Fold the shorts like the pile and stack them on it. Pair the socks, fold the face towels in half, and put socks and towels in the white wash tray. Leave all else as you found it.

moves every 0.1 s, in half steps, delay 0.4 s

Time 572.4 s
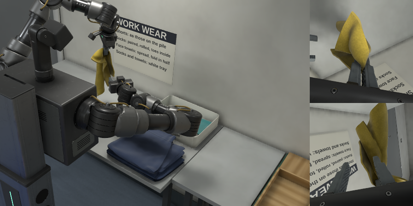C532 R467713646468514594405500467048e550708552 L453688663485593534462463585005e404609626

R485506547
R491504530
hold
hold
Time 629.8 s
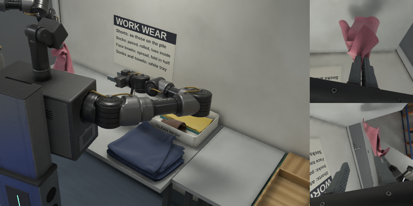C532 R464711649432521570428500430051e560689560 L396692687513589543428478566004e329622639

L567480483499506506500e574476487
L567482483499504506500e580466474
L567484483497504505500e579468471
L570484482497506505500e577480477
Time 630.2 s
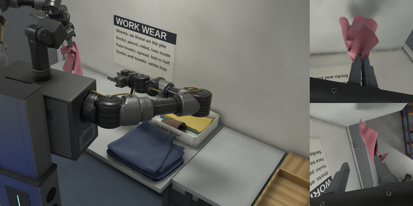C532 R464711649432521570428500430051e560689560 L411687684510591540432477570004e343618639

L564486483497506505500e572490483
R500500500 L541494490498504503500
L517498496
hold
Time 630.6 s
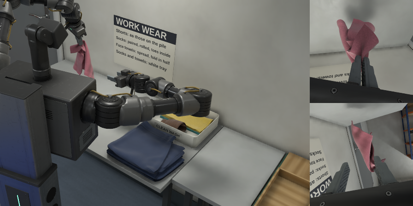C532 R464711648432521570428500430051e560689560 L424684680508592538435476572004e359612635

hold
hold
hold
hold
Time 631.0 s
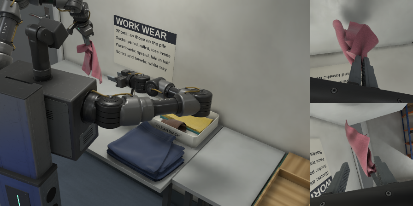C532 R464711648432521570428500430051e560689560 L428683679507593537436476573004e365612634

hold
hold
hold
hold
